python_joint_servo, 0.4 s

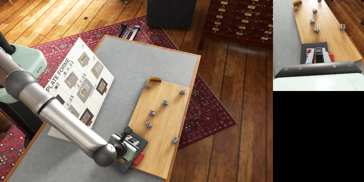R joints 25 74 13 44 30 69 74, 752 -107 79, 19 62 -76, 95 -30 0, 25. Torso joints 595. Base. Camera 903 -435 927, -21 56 -80, 95 32 -3
arm.servo_j([0.434, 1.286, 0.231, 0.764, 0.518, 1.197, 1.295])
arm.gripper.move(0.025)
torso.move(0.595)
base.move(0.000, 0.000, 0.000)

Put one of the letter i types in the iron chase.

arm.servo_j([0.432, 1.297, 0.232, 0.763, 0.518, 1.187, 1.287])
arm.gripper.move(0.020)
